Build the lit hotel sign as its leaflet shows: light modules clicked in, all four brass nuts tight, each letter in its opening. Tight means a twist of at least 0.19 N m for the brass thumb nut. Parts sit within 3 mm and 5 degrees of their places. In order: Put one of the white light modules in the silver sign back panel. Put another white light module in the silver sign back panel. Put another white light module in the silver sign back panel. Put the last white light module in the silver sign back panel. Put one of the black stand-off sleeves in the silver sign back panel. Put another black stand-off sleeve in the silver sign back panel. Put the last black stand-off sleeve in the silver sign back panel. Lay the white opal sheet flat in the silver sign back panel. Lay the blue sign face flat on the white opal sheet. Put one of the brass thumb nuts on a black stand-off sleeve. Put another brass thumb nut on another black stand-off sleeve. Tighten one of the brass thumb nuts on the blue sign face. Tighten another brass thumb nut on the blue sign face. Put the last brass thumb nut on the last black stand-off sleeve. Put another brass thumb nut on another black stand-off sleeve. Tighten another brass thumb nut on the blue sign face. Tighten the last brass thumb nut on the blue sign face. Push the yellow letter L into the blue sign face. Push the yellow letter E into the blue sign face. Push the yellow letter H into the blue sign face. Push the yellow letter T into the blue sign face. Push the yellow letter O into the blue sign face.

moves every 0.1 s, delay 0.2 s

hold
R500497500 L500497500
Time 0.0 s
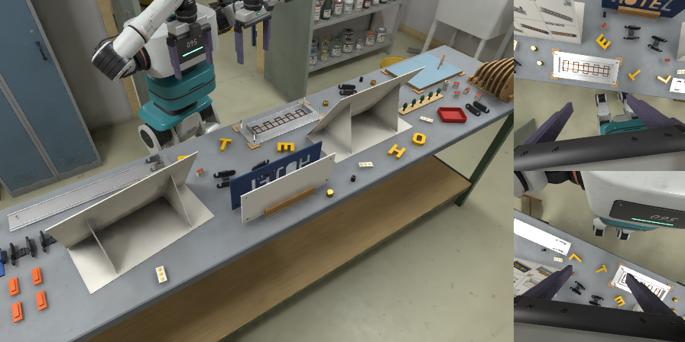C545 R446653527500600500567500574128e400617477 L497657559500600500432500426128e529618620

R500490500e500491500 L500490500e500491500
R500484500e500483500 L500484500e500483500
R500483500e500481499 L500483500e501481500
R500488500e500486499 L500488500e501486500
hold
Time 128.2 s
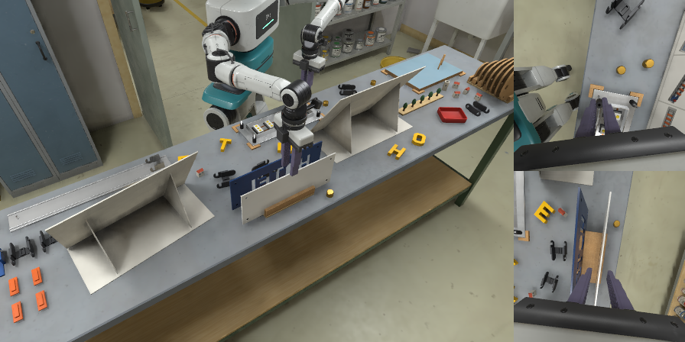C545 R525691442500600500551500414036e473633496 L553715586500600500578500437014e588633651

R499514500 L500505500
R500508500 L500503500
R500503500
R500501500
R500500500500500500464
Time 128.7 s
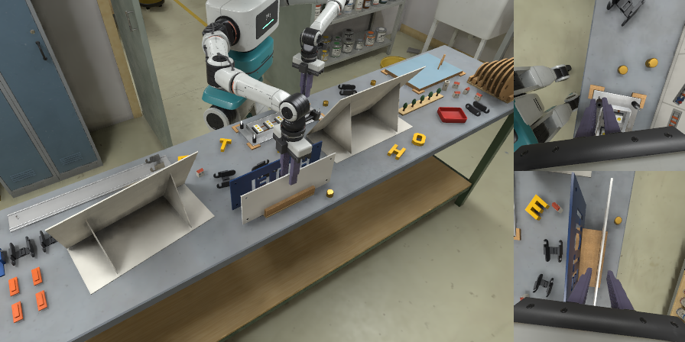C545 R525699442500600500551500414036e472636495 L553718586500600500578500437014e588634650

hold
R500500500
hold
hold
hold
hold
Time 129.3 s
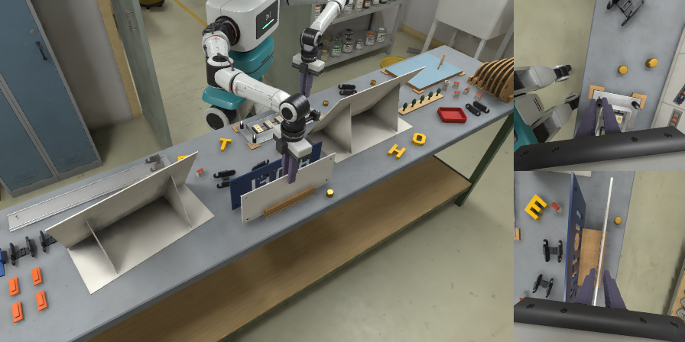C545 R525699442500600500551500414009e472637495 L553719586500600500578500437014e588635650

hold
hold
R500489499 L500507500
R500477499 L500514500
R500463501500501499500 L500517500
R499454504 L500516500
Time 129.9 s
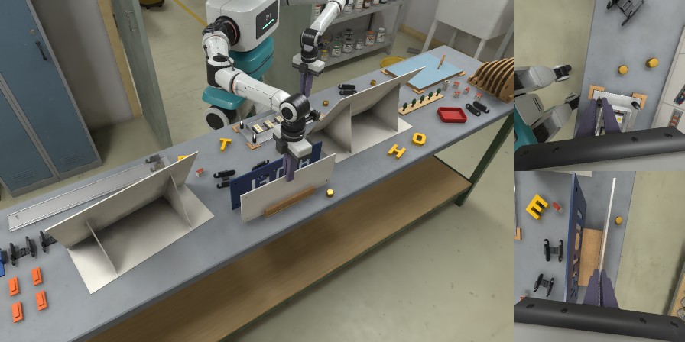C545 R524698442499600500551501414004e473636495 L553720586500600500578500437014e588635650

R495446510 L501513500
R492442515 L500509500500500500515
R489441519 L500505500500500500510
R490442520
R496444518e504469512
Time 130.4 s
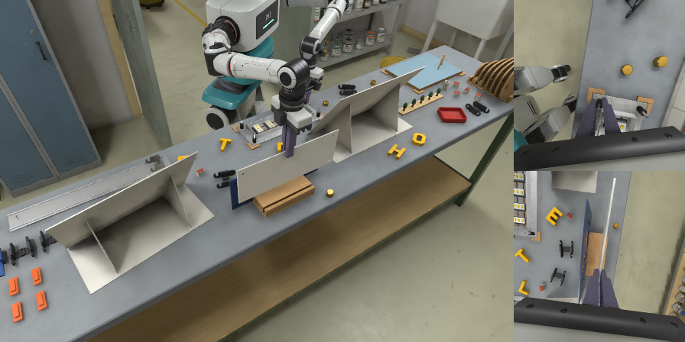C545 R522673445500600500550500414004e472627497 L553727586500600500578500437014e588639649

R503445517e515459519
R509446523e515456524
R513450533e509457527 L500499500
R516459543e501463525 L500492500
R518468550e494472520 L500481500
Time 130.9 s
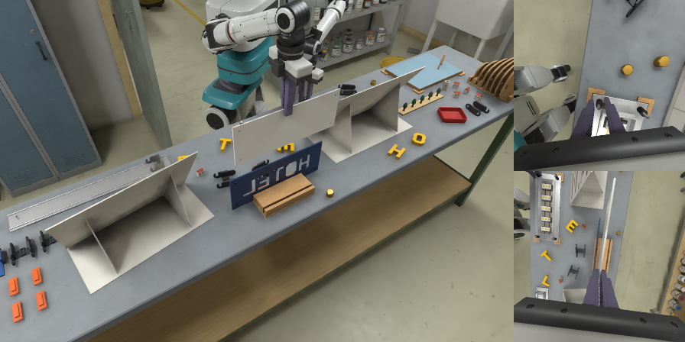C545 R522643456500600501550501414004e475608505 L553728586500600501578501437024e588640649

R520481555e490482512 L500470500499501500500
R521491557e490490507 L502463501499503499500
R522500558e492494505 L512460504500509499500
R523507559e495494505 L524459508500515498500
R523515558e498495504 L534463512499520498500
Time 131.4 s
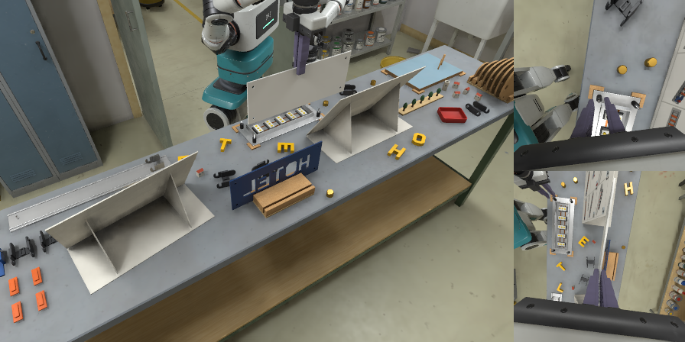C545 R532628483500600499550500413004e472595514 L553716586500600499576499435024e588633651

R522520557e503499502 L540469515499524497500
R522525555e508504498 L544474516499526497500
R521528553 L545477515499527496500
R520531551 L547480515500528495500
R519534549 L546482516500529495500
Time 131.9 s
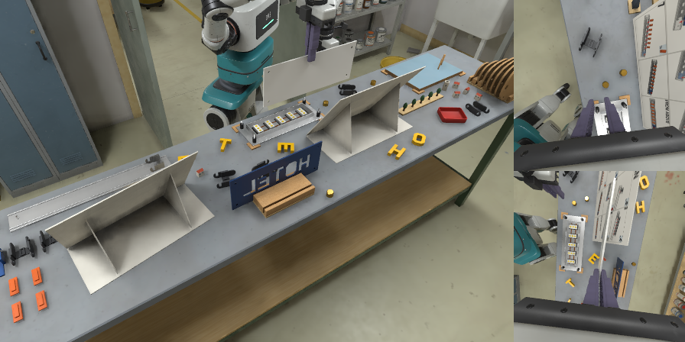C545 R543637514500600499550500413004e472593516 L571697593504600496546495411024e591626667

R518533544e517498506 L547484516500529495500
R515531538e517498507 L548485517501529495500
R512526529 L547486516501529494500
R509520522 L547487516501528494500
R506511513 L549489517501526494500
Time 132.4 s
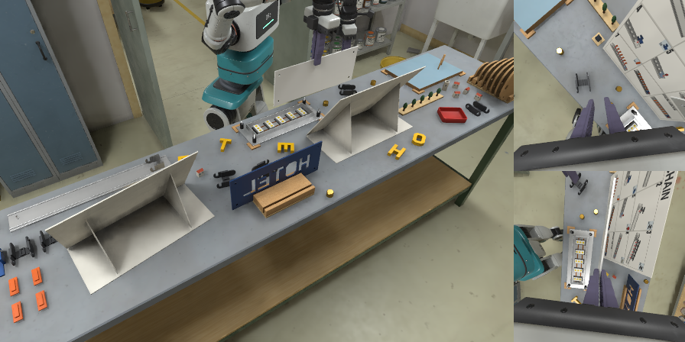C545 R552654539500600500550500413004e480592519 L597687601509599492494493400024e592627682

L549491517501525494500
R501500500 L544493515501521494500
L539494513501517495500
L532496511501513496500
L525498509501509497500
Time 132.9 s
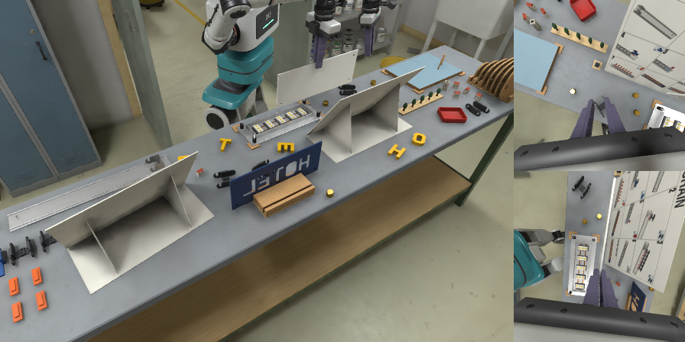C545 R555660545500600500550500414004e484592520 L623682610514598488449497414024e592629689

L514500505
L505500502
hold
hold
B498500498
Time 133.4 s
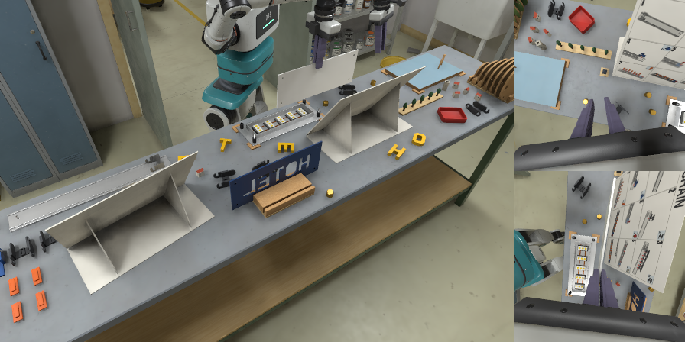C545 R555660545500600500550500414004e484592520 L634681614516598487437500422024e592629690

L500500500500501500500 B490500491
B477500479
R497498501 L497498499 B463501467
B451502458
R497498501 B444503452
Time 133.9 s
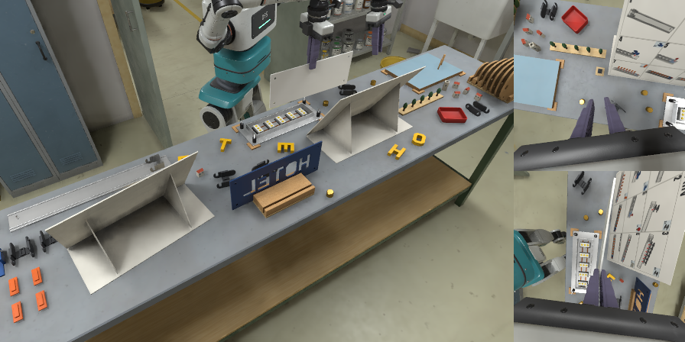C545 R546660544499600500547501411004e477593522 L628681610515598486433500426024e589629689

B440503447
R500499500 L500500500 B439503446
B441503448
B447502453
B456502461
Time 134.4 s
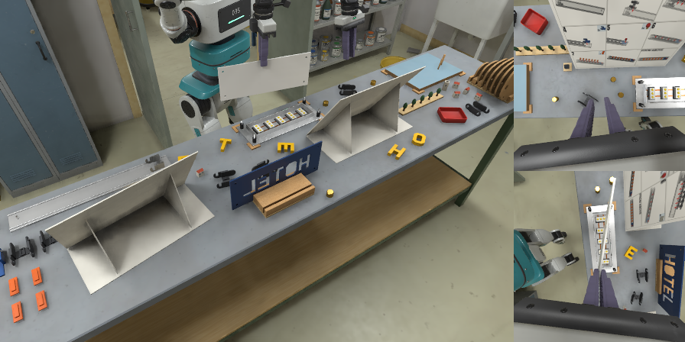C545 R501660550500600500529500404004e431593540 L594680599513598483420500440024e573629683

B468501471
L502502500 B481500483
R503500500 L503502501
hold
hold
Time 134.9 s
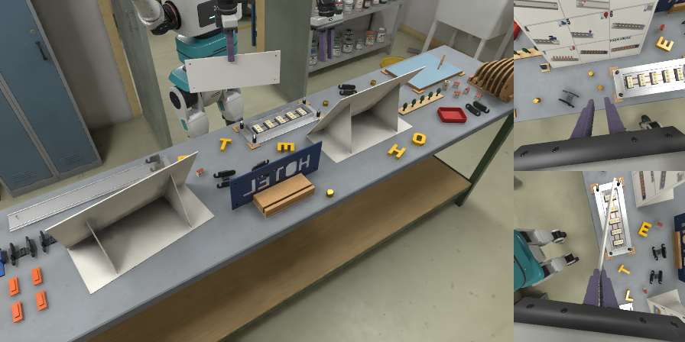C545 R475660558501600500518500402004e401593558 L573680596511598482414500449024e560629681

hold
hold
L499499500
hold
hold
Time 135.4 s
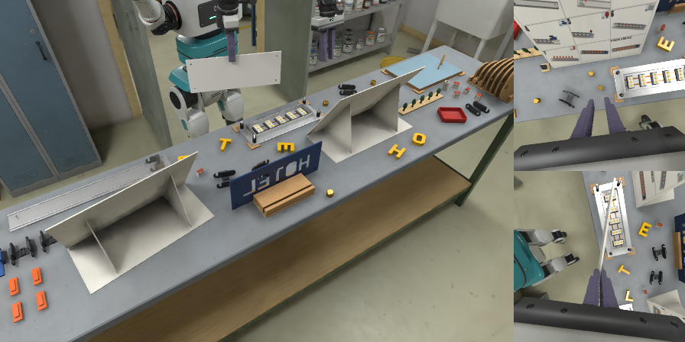C545 R476660557500600500518500402004e401592557 L574681596511598482414500449024e560629681

R506503502503504495500
R513508505507508490500
R519513507511511486500
R525515508514513483500
R530517510518516480500
R533518511521518478500e478529483
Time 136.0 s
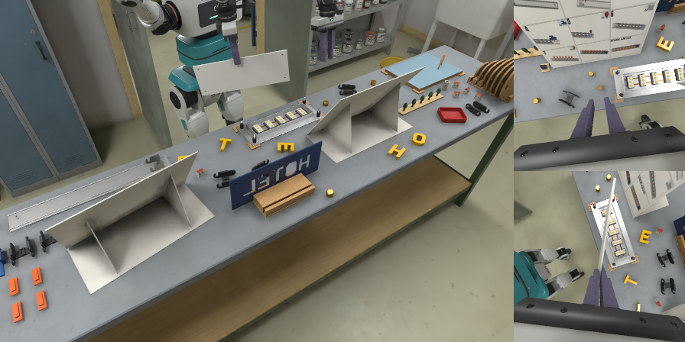C545 R483664560517598511506510401004e397596554 L574680596511598482414500449024e560629681

R535517511522519477500
R535515510522519477500
R534514509523520476500
R533514507523520476500
R531514505521521477500
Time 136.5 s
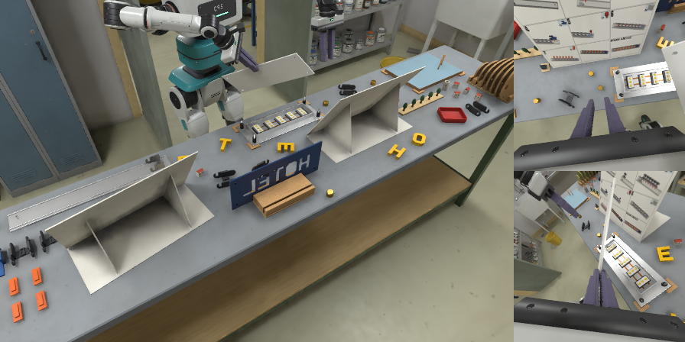C545 R502674565562572531486550415004e386613545 L574680596511598482414500449024e560630681

R529514504519521479500
R525515502517522480500
R521516501516522482500e520532490
R517516500514523483500
R514517499513524485500
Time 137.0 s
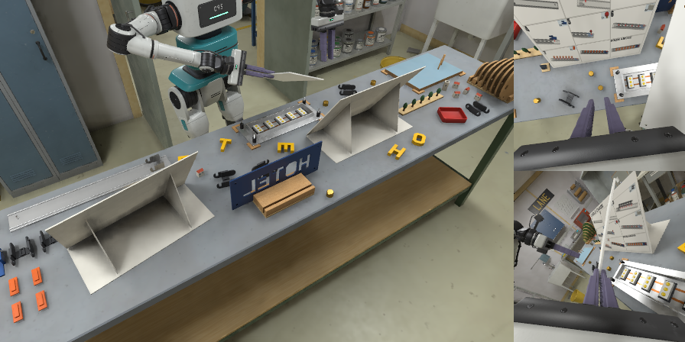C545 R517682567595528516485583446004e386631539 L574680596511598482414500449024e560629681

R511519498512525486500
R508521497512527486500
R504524496511530487500e554560515
R501527496511532488500e556563527
R497528497511533489500e551563538
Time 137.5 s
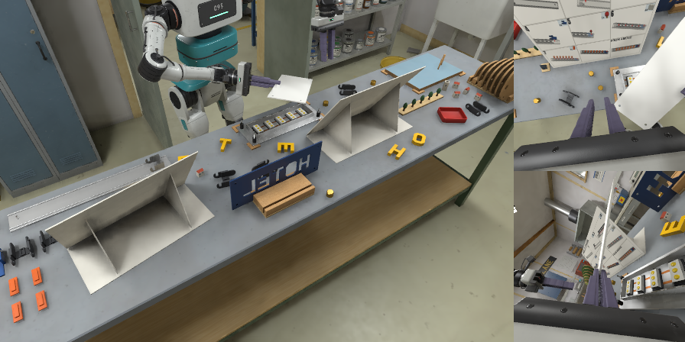C545 R523693565595502470490596475004e407655538 L574681596511598482414500449024e560629681

R493529498510533490500e543560546
R490527500508530493500e529555549
R490525501506525495500e515549547
R492522501504516497500e503536536
R495520501502508498500e497524523
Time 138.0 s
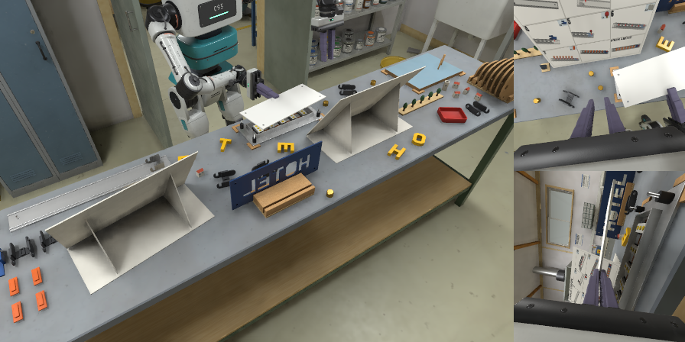C545 R520709564561499421498600497004e432689559 L574681596511598482414500449024e560629681

R498511501e496512511
hold
R500499500499500500500
hold
hold
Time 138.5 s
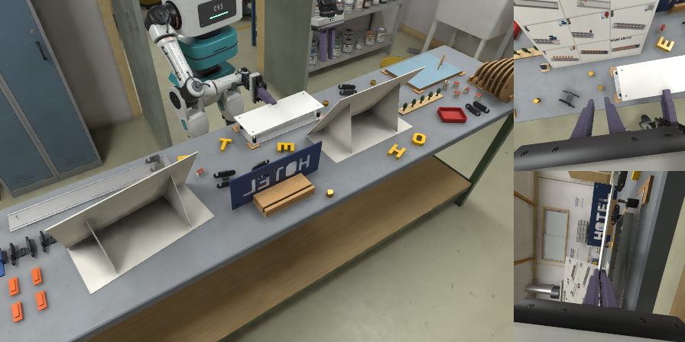C545 R518715565551501414500600501004e432700570 L574680596511598482414500449024e560629681

R502500502
R503502503498500500500e500505507
R504503503e499508510
R504503503e499508509
R502503502499500499500e498507508
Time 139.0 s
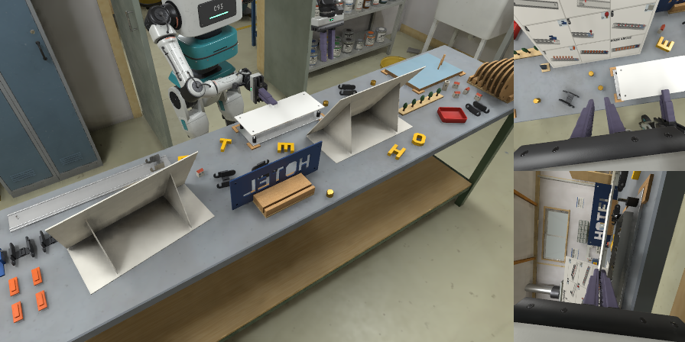C545 R519717565551500414500600499004e432701572 L574680596511598482414500449024e560629681

R500504501e497506507
R500502500499500500500e498503504
hold
hold
R498500499500500499500
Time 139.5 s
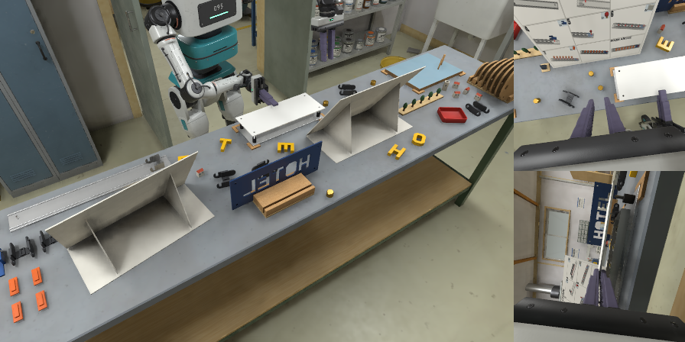C545 R520718566550499414500600499004e431704575 L574681596511598482414500449024e560629681

R496501497500500498500e492505500
R495501496500499498500e489507501
R495501497500499498500e490506501
hold
R499501499
hold
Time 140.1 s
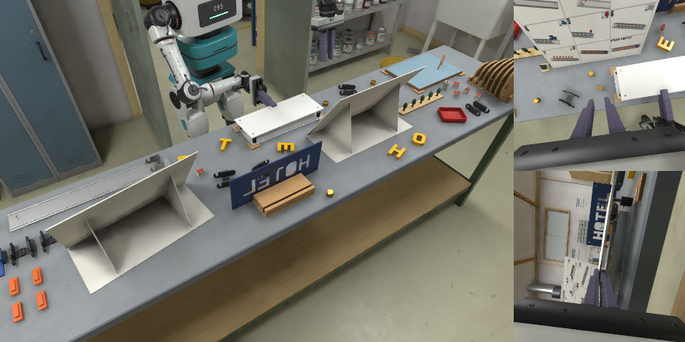C545 R518719565551498414502600499004e427707575 L574681596511598482414500449024e560629681

hold
R502500502501500499500
R504499503501501499500
R505498504501501499500
R504498504
R502498502500500500500
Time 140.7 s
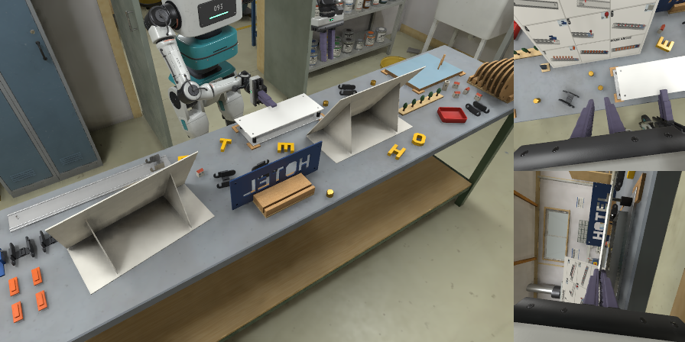C545 R519719565551499414501600499004e427707576 L574681596511598482414500449024e560629681

R500499500500500500500
R500499500
hold
R500499500
R498499498499500499500
